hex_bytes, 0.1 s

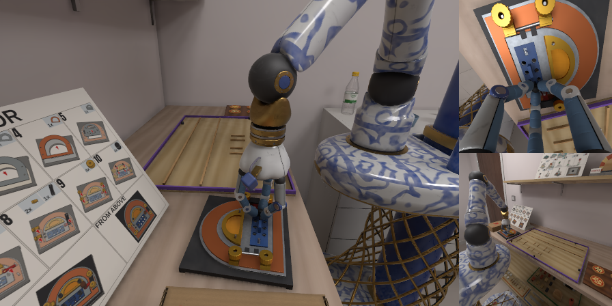R 65 303 382, -1 100 0, -60 0 80, 9, tips 0 -12 146, 11 6 146, -11 6 146. Base. Camera 348, 0 42 91, 100 -1 0

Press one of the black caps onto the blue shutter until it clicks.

80B7FC80E800800800FFF800800800800800800800800800800800800
